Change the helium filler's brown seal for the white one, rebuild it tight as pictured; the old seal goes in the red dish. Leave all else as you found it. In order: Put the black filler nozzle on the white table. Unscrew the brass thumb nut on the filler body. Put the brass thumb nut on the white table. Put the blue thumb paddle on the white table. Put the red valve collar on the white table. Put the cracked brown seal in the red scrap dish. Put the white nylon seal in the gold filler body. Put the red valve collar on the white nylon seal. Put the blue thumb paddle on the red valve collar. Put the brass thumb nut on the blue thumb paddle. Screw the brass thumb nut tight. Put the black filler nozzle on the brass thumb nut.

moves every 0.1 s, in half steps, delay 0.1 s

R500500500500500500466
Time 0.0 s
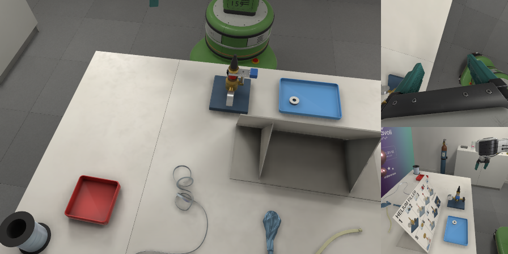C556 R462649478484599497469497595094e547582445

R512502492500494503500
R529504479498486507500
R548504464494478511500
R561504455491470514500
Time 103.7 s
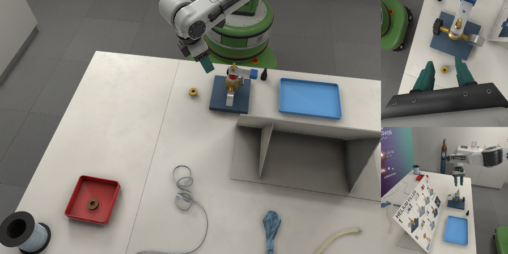C556 R507674423531594513537500407045e559591449

R463552504487472522500
R470554503487472522500
R474554501489474521500
R480556499488474519500
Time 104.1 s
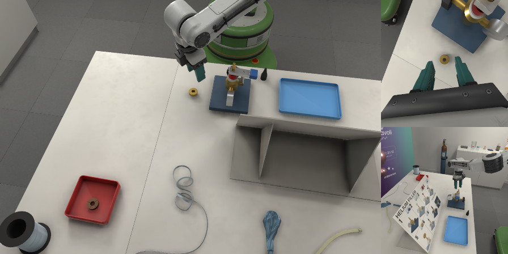C556 R499686424514599509555500417045e561599452

R486554499486474518500
R492544500488480514500
R496530498491480508500
R499516499494456505500e507514510
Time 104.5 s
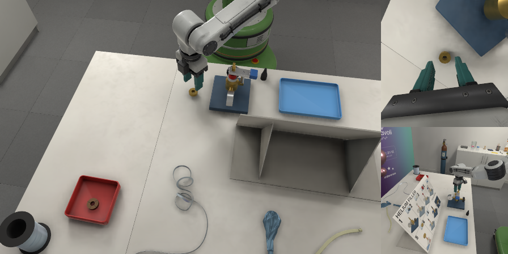C556 R497696423502600502569500427045e564608458

R500506500497428503500e507514510
R500500500500414500500
R500498500500410500500
R501498501500410500500e501518513
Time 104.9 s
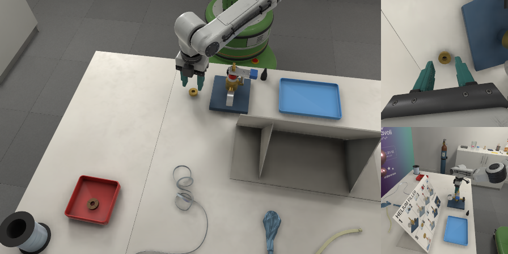C556 R497698423500600500596500473045e565612460

R501500501500416500500
R500500500500448500500
R500500500500482500500
R500498500
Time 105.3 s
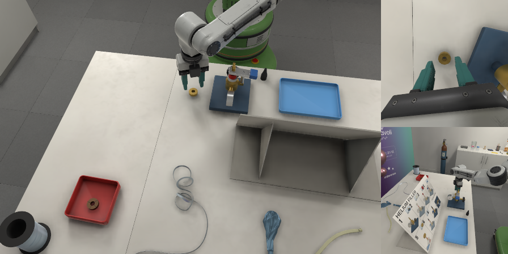C556 R497698423500600500598500521045e566615463

hold
R500502500
R500520500
R500540503
R500542503
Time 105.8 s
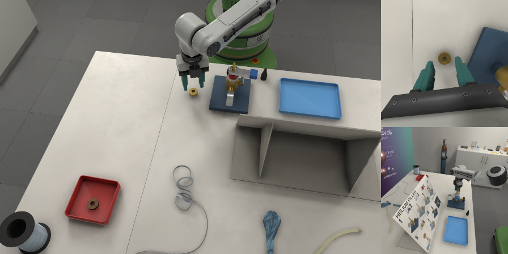C556 R497700423500600500598500521045e565616463

R500532500
R499518499
hold
hold
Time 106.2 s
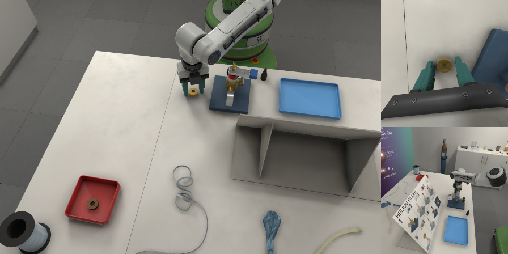C556 R497707423500600500598500520045e562619465

R501498501500500500460
R501498501500500500460
R500500500500500500460e500494494
R500500500
